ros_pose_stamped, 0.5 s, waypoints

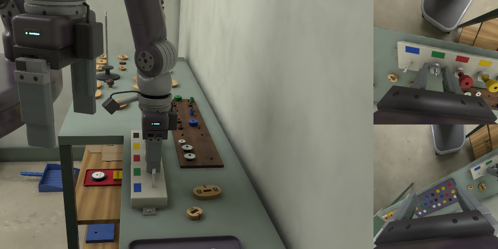R 353 -216 264, 0 0 -100, 0 100 0, 94. L 377 87 51, -1 0 -100, -33 94 0, 37. Base. Camera 572 -602 442, -17 91 -39, 98 20 5
right_pose: {position: {x: 0.3529, y: -0.2159, z: 0.2641}, orientation: {x: 0.000, y: -1.000, z: 0.000, w: 0.001}}
right_gripper: {position: 0.0940}
left_pose: {position: {x: 0.3767, y: 0.0873, z: 0.0512}, orientation: {x: 0.168, y: -0.986, z: 0.000, w: 0.005}}
left_gripper: {position: 0.0367}
base: {forward: 0.0000, left: 0.0000, turn_left: 0.000}

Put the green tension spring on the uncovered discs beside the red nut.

right_pose: {position: {x: 0.3530, y: -0.2159, z: 0.2641}, orientation: {x: 0.000, y: -1.000, z: 0.000, w: 0.001}}
left_pose: {position: {x: 0.3768, y: 0.1011, z: 0.1031}, orientation: {x: 0.149, y: -0.989, z: 0.000, w: 0.003}}
base: {forward: -0.0002, left: 0.0000, turn_left: 0.000}
